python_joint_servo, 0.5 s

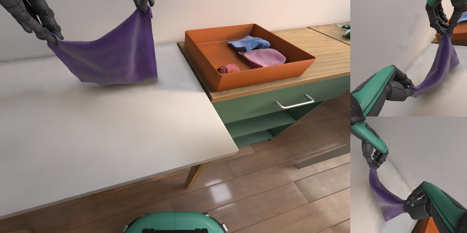R joints 136 22 -83 85 93 -67 26, 596 71 1019, 10 8 -99, 73 68 13, 0, tips 15 40 124, 16 57 125, 4 53 126, -13 48 122, -27 50 109. L joints -17 105 68 121 85 -74 44, 544 264 977, 14 -2 -99, -99 6 -14, 0, tips 14 -39 126, 22 -54 126, 3 -52 126, -12 -47 122, -28 -49 110. Torso joints 82. Base. Head 0 32. Camera 245 0 1088, 59 0 -80, 0 -100 0
right.servo_j([2.365, 0.383, -1.440, 1.482, 1.621, -1.173, 0.451])
right.gripper.move(0.000)
right.move_thumb(0.015, 0.040, 0.124)
right.move_index(0.016, 0.057, 0.125)
right.move_middle(0.004, 0.053, 0.126)
right.move_ring(-0.013, 0.048, 0.122)
right.move_little(-0.027, 0.050, 0.109)
left.servo_j([-0.293, 1.827, 1.185, 2.110, 1.491, -1.286, 0.759])
left.gripper.move(0.000)
left.move_thumb(0.014, -0.039, 0.126)
left.move_index(0.022, -0.054, 0.126)
left.move_middle(0.003, -0.052, 0.126)
left.move_ring(-0.012, -0.047, 0.122)
left.move_little(-0.028, -0.049, 0.110)
torso.move(0.082)
base.move(0.000, 0.000, 0.000)
head.move(-0.001, 0.559)

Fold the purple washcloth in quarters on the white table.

right.servo_j([2.442, 0.409, -1.403, 1.543, 1.643, -1.234, 0.534])
right.move_thumb(0.019, 0.074, 0.106)
right.move_index(0.020, 0.037, 0.117)
right.move_middle(0.005, 0.041, 0.120)
left.servo_j([-0.207, 1.788, 1.237, 2.159, 1.572, -1.369, 0.736])
left.move_thumb(0.020, -0.078, 0.105)
left.move_index(0.019, -0.032, 0.116)
left.move_middle(0.005, -0.040, 0.120)
left.move_ring(-0.012, -0.048, 0.122)
